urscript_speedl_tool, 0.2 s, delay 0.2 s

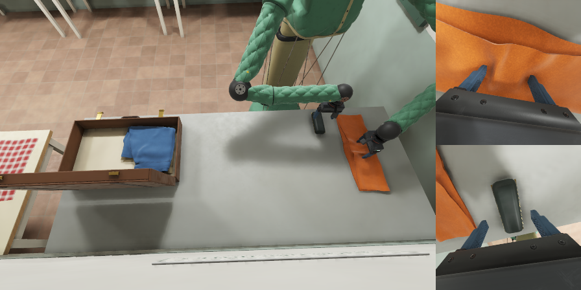R 597 1007 664, 0 100 0, -100 0 3, 92. L 806 1075 486, 0 100 0, -1 0 100, 89. Base. Camera 1894, -2 90 43, 100 2 0

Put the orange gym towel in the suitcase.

speedl(in_tool([0.000, 0.000, 0.000, 0.00, 0.00, 0.00]), a=5) # right
rq_move(43) # right
speedl(in_tool([-0.004, 0.001, 0.004, 0.00, 0.00, 0.00]), a=5) # left
rq_move(66) # left
set_base([0.000, 0.000, 0.00])
